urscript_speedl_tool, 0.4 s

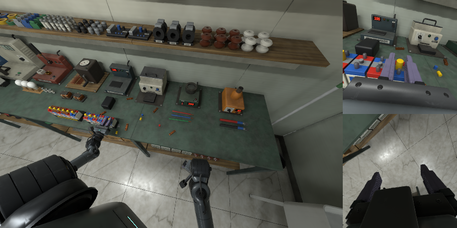R 116 726 46, 0 100 0, 80 0 -60, 94. L -493 797 418, 20 7 98, 98 0 -21, 25. Base. Camera 1793, 0 86 51, 100 0 0

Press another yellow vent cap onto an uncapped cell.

speedl(in_tool([0.000, 0.000, 0.000, 0.00, 0.00, 0.00]), a=5) # right
rq_move(0) # right
speedl(in_tool([0.085, 0.077, 0.036, 0.00, -0.40, -0.02]), a=5) # left
rq_move(169) # left
set_base([0.000, 0.000, 0.000])
